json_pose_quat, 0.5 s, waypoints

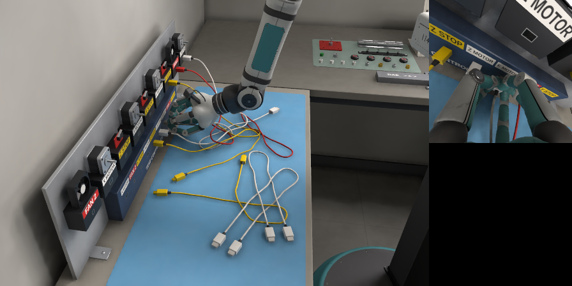R 717 -283 54, 85 -30 -44, -46 -82 -34, 8, tips 0 -10 141, 3 -1 137, 8 8 141, 0 14 142, -11 -11 143. Camera 723 708 688, -10 -80 -59, -99 14 -1
{"arm": {"position": [0.717, -0.283, 0.054], "rotation": [0.012, -0.795, 0.300, -0.527], "gripper": 0.008, "thumb": [0.000, -0.010, 0.141], "index": [0.003, -0.001, 0.137], "middle": [0.008, 0.008, 0.141], "ring": [0.000, 0.014, 0.142], "little": [-0.011, -0.011, 0.143]}}

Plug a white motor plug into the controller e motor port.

{"arm": {"position": [0.729, -0.287, 0.054], "rotation": [0.012, -0.795, 0.299, -0.528], "gripper": 0.032, "thumb": [0.000, 0.015, 0.118], "index": [-0.025, 0.008, 0.107], "middle": [-0.017, -0.023, 0.101], "ring": [0.017, -0.023, 0.099], "little": [0.024, 0.013, 0.101]}}
